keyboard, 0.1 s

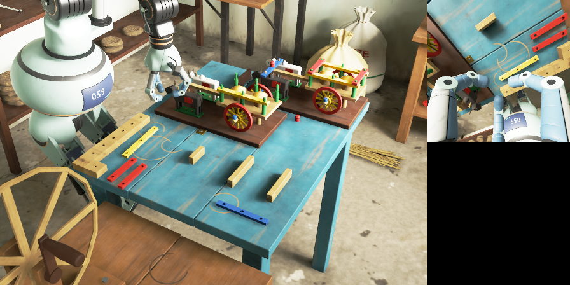R -137 701 1197, 0 100 -2, -100 0 3, 35, tips 0 -26 133, 23 13 133, -22 13 132. Base. Camera 849, 0 58 81, 100 1 0

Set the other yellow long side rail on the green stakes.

> a17 f15 s3 e5
